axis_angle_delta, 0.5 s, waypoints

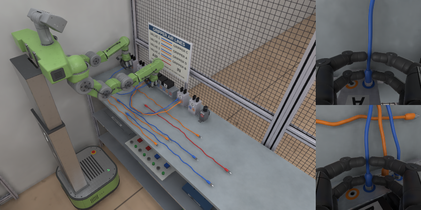R 665 -84 43, -4 39 -92, 3 92 39, 3, tips 18 -11 129, 18 8 129, -18 13 129, -18 -13 130. L 662 221 43, -4 0 -100, 4 100 0, 5, tips 18 11 129, 18 -9 129, -18 -13 130, -18 13 130. Base. Camera -296 -1262 1217, 49 55 -68, 75 -66 1

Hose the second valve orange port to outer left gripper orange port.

right position: -2.4 -5.7 3.9; rotation: -0.17 -0.01 -0.98 13.5; gripper: 2.2; thumb: 0.0 -0.9 0.2; index: 0.0 1.1 0.2; middle: 0.0 0.6 0.1; ring: 0.0 -0.7 0.2
left position: -2.7 -0.7 4.1; rotation: 0.00 -0.01 1.00 14.7; gripper: 2.3; thumb: 0.0 0.8 0.2; index: 0.0 -1.0 0.1; middle: 0.0 -0.7 0.1; ring: 0.0 0.6 0.2
base: 0.0 0.0 0.0
